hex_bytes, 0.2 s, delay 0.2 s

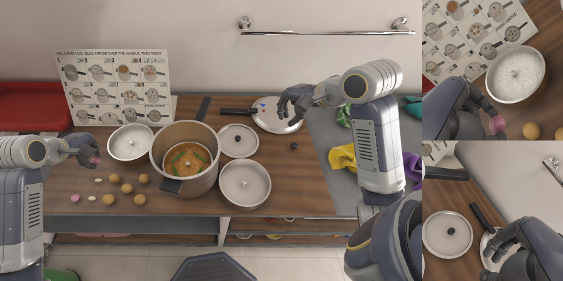R 218 439 389, 0 100 0, -40 0 92, 15, tips 15 31 125, 24 62 125, 6 62 126, -10 41 66, -21 39 60. L -352 541 313, -1 100 -4, 1 -4 -100, 12, tips 15 -27 124, 15 -64 126, 6 -44 64, -10 -42 58, -22 -41 52. Base. Head -9 54. Camera 694, 0 82 58, 100 0 0

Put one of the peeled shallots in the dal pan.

800800800800800800D6E800800800800800800800800800800800800800800800A0B7A86FF7C47DA9A3FFF800800800800800800800800800800800800800800800800800800800800
